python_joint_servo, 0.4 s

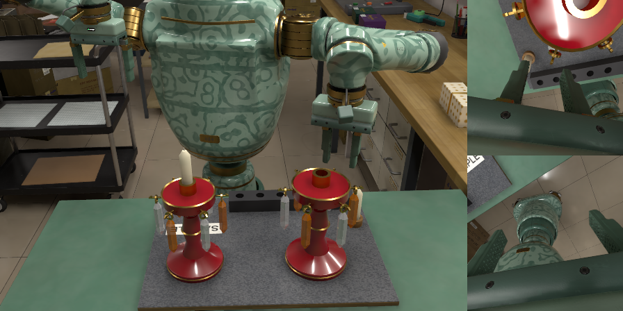R joints 136 40 -97 115 -95 116 -144, 384 -151 322, 0 0 -100, 0 -100 0, 110. L joints 104 71 -83 107 140 -127 -107, 447 381 208, 0 0 -100, -15 -99 0, 42. Torso joints 301. Base. Camera 1252 421 670, -83 -26 -50, -29 96 -3
right.servo_j([2.372, 0.696, -1.687, 2.000, -1.664, 2.017, -2.517])
right.gripper.move(0.110)
left.servo_j([1.822, 1.238, -1.444, 1.868, 2.451, -2.212, -1.870])
left.gripper.move(0.042)
torso.move(0.301)
base.move(0.000, 0.000, 0.000)

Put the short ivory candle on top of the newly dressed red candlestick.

right.servo_j([2.372, 0.697, -1.688, 1.999, -1.664, 2.017, -2.518])
left.servo_j([1.750, 1.455, -1.474, 2.030, 2.330, -2.075, -1.719])
